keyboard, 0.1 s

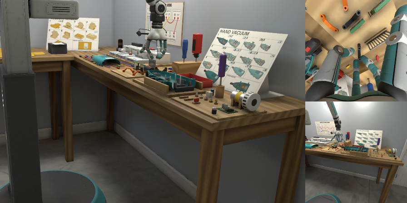R 26 228 1721, 0 100 0, 90 0 44, 24, tips 0 -20 147, 112 -36 130, 12 16 147, -11 16 147, -112 -36 130. Base. Camera 1179, 1 27 96, 100 -4 0

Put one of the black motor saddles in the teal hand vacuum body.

> f1 w1 q8
